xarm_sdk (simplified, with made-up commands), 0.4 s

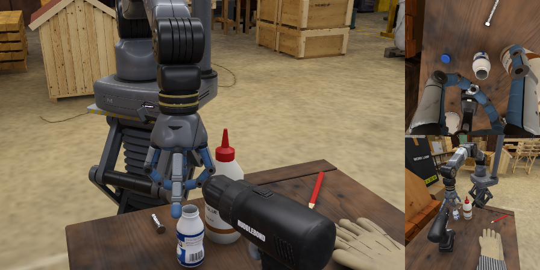R 450 339 144, 11 5 -99, -40 92 0, 13, tips 0 -13 110, 79 0 120, 0 13 110, -87 0 116. Camera 935 594 466, -84 -37 -39, -41 91 0
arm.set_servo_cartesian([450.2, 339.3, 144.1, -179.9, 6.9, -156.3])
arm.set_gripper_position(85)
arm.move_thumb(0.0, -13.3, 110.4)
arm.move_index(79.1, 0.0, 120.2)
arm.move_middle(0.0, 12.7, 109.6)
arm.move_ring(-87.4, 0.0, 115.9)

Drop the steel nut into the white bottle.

arm.set_servo_cartesian([440.2, 350.3, 119.4, -179.8, 7.4, -155.8])
arm.set_gripper_position(0)
arm.move_thumb(0.0, -10.8, 109.0)
arm.move_index(78.8, 0.0, 120.4)
arm.move_middle(0.0, 9.2, 107.7)
arm.move_ring(-87.2, 0.0, 116.3)
